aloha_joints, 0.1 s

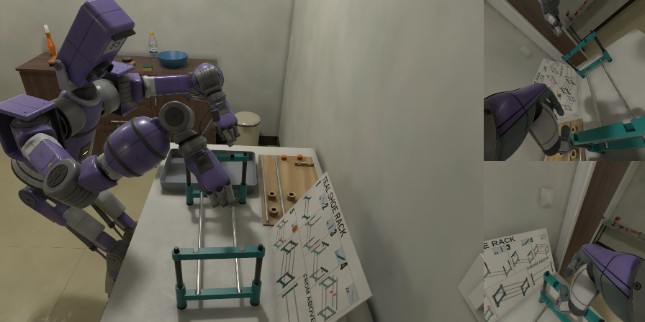R joints 118 32 -53 76 41 -98 77, 692 -230 326, 24 21 -95, 70 -71 3, 9, tips 17 29 105, 18 63 107, 6 43 72, -10 41 64. L joints 117 43 -64 107 72 -78 13, 561 99 271, 18 12 -98, -70 71 -4, 12, tips 17 -27 106, 17 -66 108, 7 -43 74, -10 -40 66. Torso joints 365. Base. Camera 901 -777 830, -26 79 -56, 94 34 4
[2.046, 0.751, -1.114, 1.869, 1.264, -1.370, 0.221, 0.13, 0.017, -0.027, 0.106, 0.017, -0.066, 0.108, 0.007, -0.043, 0.074, -0.010, -0.040, 0.066, 2.062, 0.561, -0.931, 1.327, 0.709, -1.717, 1.340, 0.09, 0.017, 0.029, 0.105, 0.018, 0.063, 0.107, 0.006, 0.043, 0.072, -0.010, 0.041, 0.064, 0.365, 0.000, 0.000, 0.000]

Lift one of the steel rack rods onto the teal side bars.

[2.045, 0.753, -1.113, 1.867, 1.266, -1.368, 0.217, 0.12, 0.017, -0.028, 0.106, 0.017, -0.066, 0.108, 0.007, -0.043, 0.074, -0.010, -0.040, 0.065, 2.064, 0.557, -0.933, 1.325, 0.707, -1.718, 1.341, 0.12, 0.017, 0.027, 0.107, 0.017, 0.067, 0.108, 0.007, 0.043, 0.074, -0.010, 0.040, 0.066, 0.364, 0.025, 0.017, 0.092]
